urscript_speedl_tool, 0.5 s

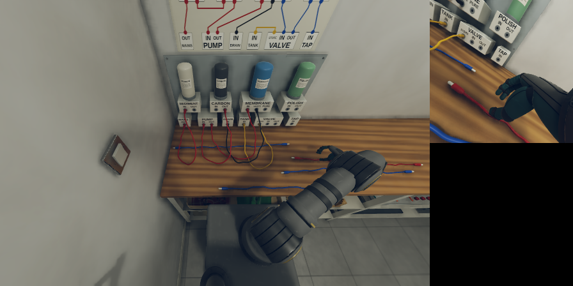R 569 651 420, -24 95 21, 7 -20 98, 26, tips 12 20 104, 20 59 105, 6 58 105. Base. Head 0 52. Camera 1538, 0 79 61, 100 0 0

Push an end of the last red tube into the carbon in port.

speedl(in_tool([0.063, 0.017, 0.065, -0.01, 0.35, 0.02]), a=5)
rq_move(174)
set_thumb([0.000, 0.000, 0.000])
set_index([0.000, 0.000, 0.000])
set_middle([0.000, 0.000, 0.000])
set_base([0.000, 0.000, 0.000])
set_head([0.00, 0.00])
